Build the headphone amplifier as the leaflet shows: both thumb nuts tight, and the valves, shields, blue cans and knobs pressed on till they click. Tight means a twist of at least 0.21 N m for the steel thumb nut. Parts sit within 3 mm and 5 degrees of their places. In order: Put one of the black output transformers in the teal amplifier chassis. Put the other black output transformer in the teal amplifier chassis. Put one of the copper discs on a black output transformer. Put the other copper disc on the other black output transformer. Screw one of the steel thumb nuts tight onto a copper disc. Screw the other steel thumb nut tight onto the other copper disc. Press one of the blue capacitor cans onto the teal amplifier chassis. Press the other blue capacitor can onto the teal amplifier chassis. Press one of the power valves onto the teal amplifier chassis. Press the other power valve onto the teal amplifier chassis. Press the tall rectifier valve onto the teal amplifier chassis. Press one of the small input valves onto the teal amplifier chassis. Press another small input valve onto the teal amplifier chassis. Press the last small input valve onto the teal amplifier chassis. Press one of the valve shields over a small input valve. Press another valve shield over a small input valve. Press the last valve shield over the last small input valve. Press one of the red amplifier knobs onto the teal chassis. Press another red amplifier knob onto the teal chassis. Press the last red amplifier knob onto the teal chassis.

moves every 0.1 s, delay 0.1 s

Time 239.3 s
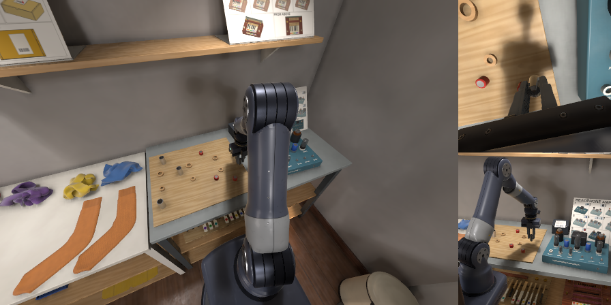C546 R518656383500600500592500539019e522541320

R551489496500502500500
R550490496500502499500
R548496496500502499500
R543503496500502499500
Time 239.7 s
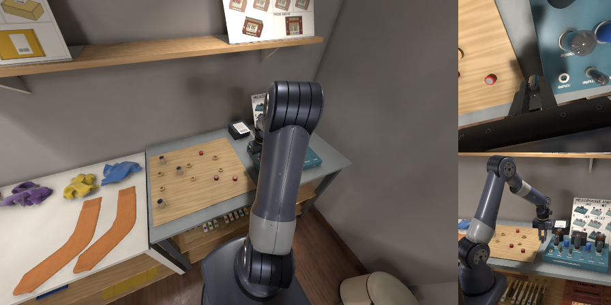C546 R543651381500600500593500536019e533539316

R529510497
R513514499
R503510499
hold
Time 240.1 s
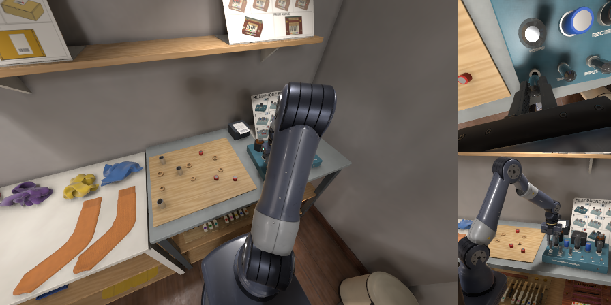C546 R553655380500600500594500535019e537541319

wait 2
R500500500
hold
R500501500
R500503499
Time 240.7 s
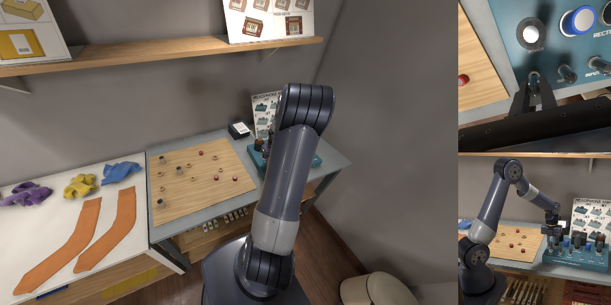C546 R553656380500600500594500535019e537541319

R500505500
R500505500
R500505500
R500506500
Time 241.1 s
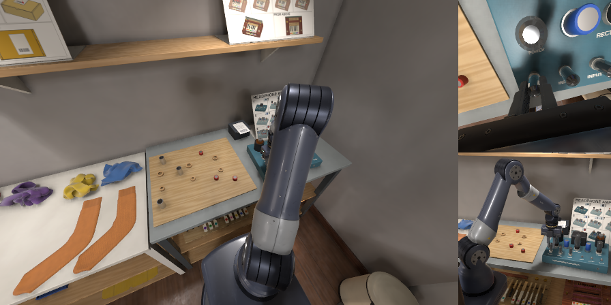C546 R553658380500600499594500535019e537542320

R500508500
R500508500
R501510500
R501511500
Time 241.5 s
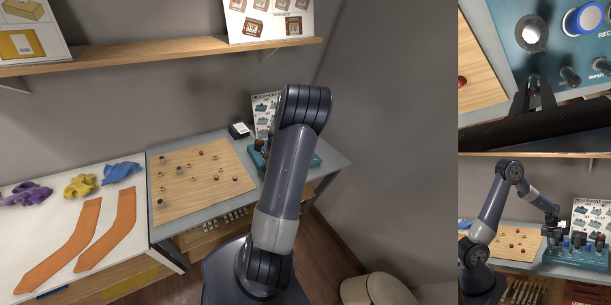C546 R553659380500600500594500535019e538543321

R500511500
R500500500
hold
hold
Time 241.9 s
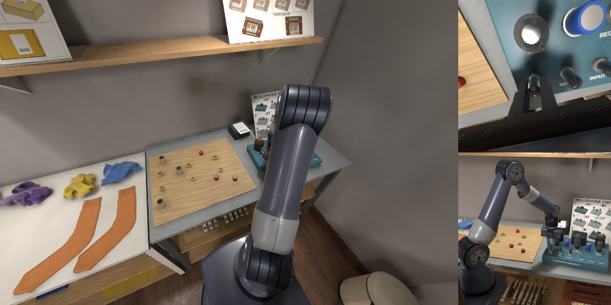C546 R553660380500600499594500535019e538543321

hold
hold
hold
R500500500500500500512
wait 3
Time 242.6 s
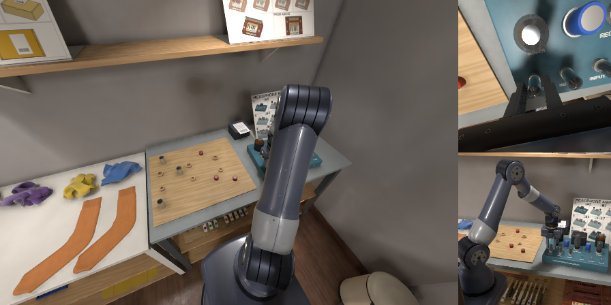C546 R553660380500600499594500535031e538543321

R500495499
R500485499
R496476498500500500516
R488470495
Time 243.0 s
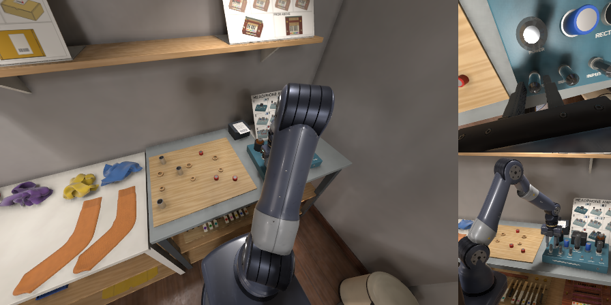C546 R553654380500600499594500535035e536541318

R475473490
R461486485500499500500
R452498482
R449503481
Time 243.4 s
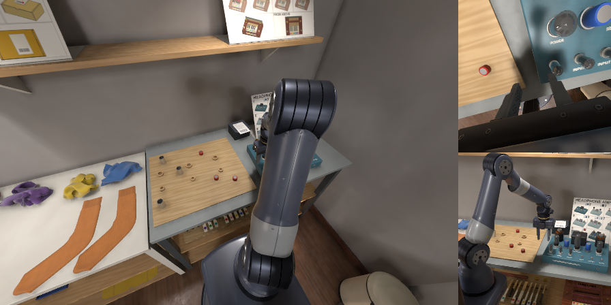C546 R537647374501600499593500536047e529535310

R448504481500499501500
R449504481
R448504480500499501500
R449504480
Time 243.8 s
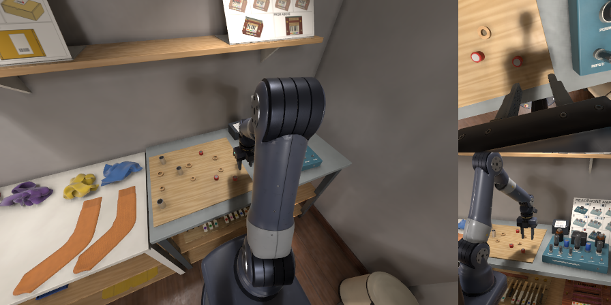C546 R517649367501600500593500537047e523533306

R449504481500499501500
R448505481500498501500
R449505481
R449504481
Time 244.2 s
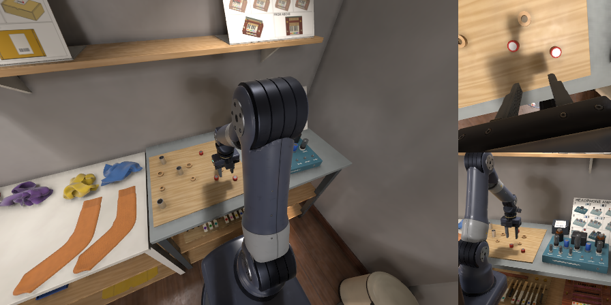C546 R492651358501600500592499539047e513533302

R449504481499499501500
R449504481
R449504481500499501500
R448505481
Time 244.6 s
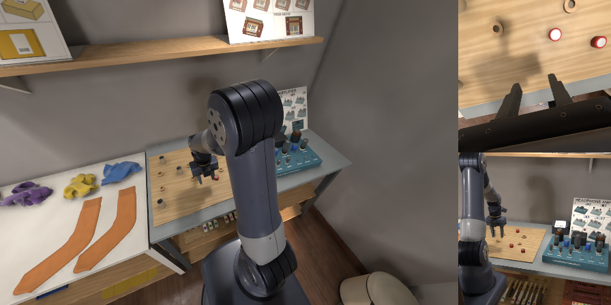C546 R473653351501600500592500540047e506534301

R449505482500499500500
R449504481
R449504481499499501500
R449504482
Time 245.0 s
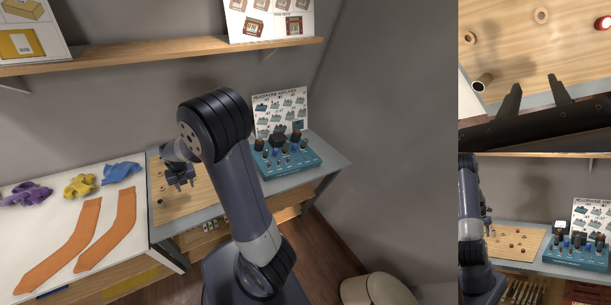C546 R447655341501600500591499541047e492538300

R451504482500499501500
R453505482500498501500
R461508485
R475512491
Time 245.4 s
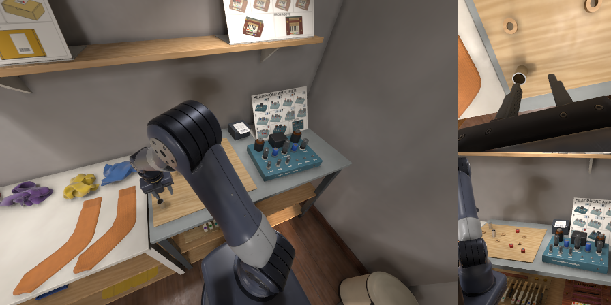C546 R429657335501600500590499543047e483542299

R487511496
R496505498
hold
hold
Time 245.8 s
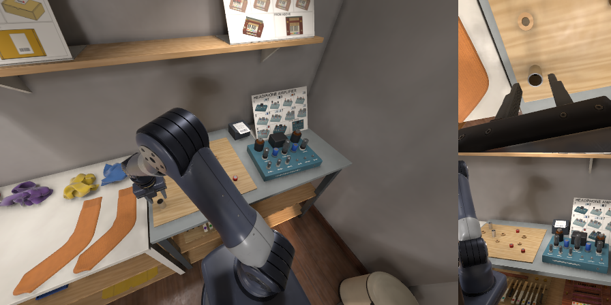C546 R424661333500600500590500543047e477546300

hold
R502510500
R502520499
R501523499
R501520499
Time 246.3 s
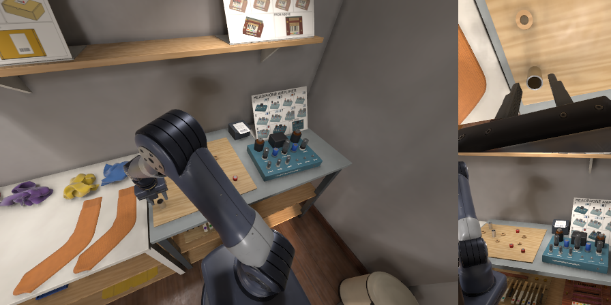C546 R424667333500600499590500543047e474549302

R502512500
hold
hold
R501499499500500500469
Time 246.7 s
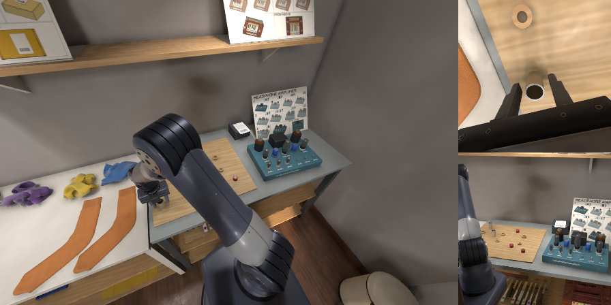C546 R424671333500600500590500543047e473550303

hold
R501499500
hold
hold
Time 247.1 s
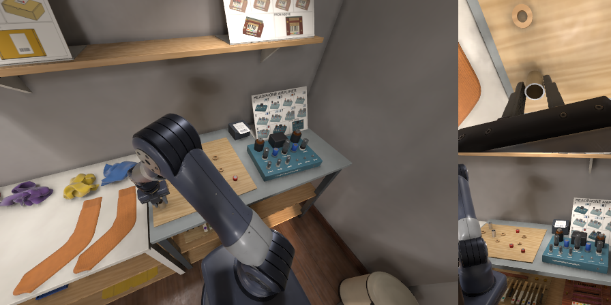C546 R424671333500600500590500543028e473550302

hold
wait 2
R502489500
R505479501
R518474506
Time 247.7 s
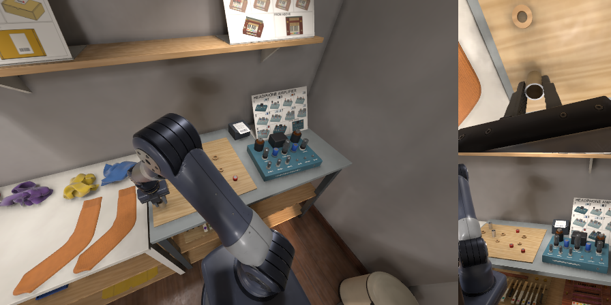C546 R424668333500600500590500543027e475548301

R532475511
R542480515500501500500
R548486517
R551489518
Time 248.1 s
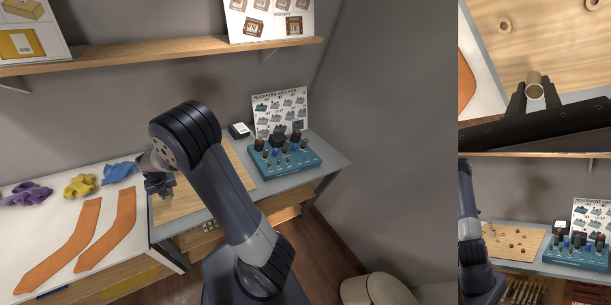C546 R439659338500600499591500542027e488540301

R550490518500501500500
R550489518
R551489518
R551490518501501499500
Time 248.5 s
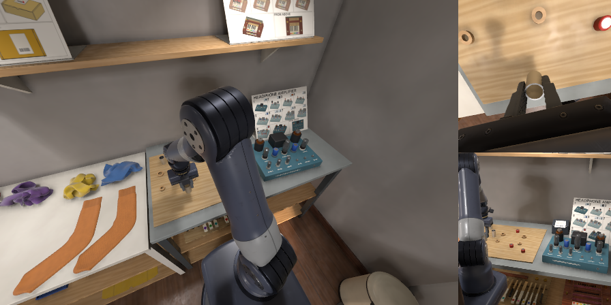C546 R460654346499600499591501541027e501535301

R550490518
R551489518500501499500
R551489518
R550490518500501499500
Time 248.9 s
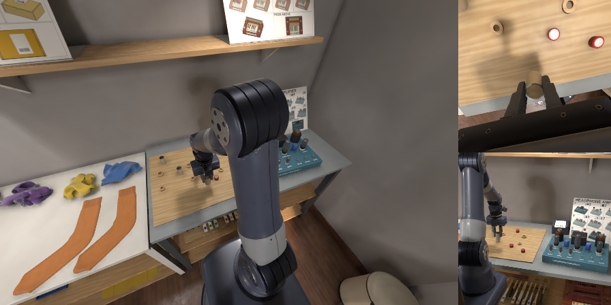C546 R479650352499600499592501540027e509533300

R550490518
R550489518
R551489518501501499500
R551489519
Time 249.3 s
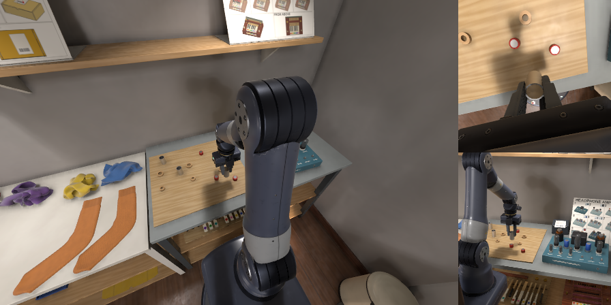C546 R504645361500600499592501539027e519531299

R550490519500501499500
R551490518
R550490518
R550489518501501499500
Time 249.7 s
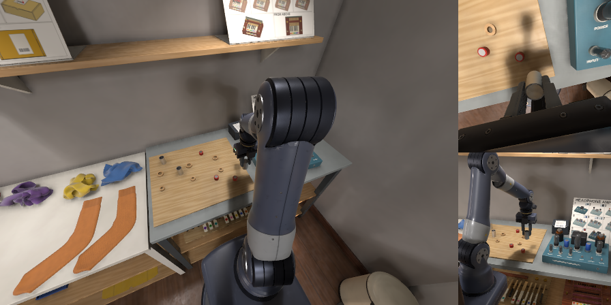C546 R523641368500600499593501538027e524532301

R550490519
R550490519500501500500
R550490518
R550490518500501499500
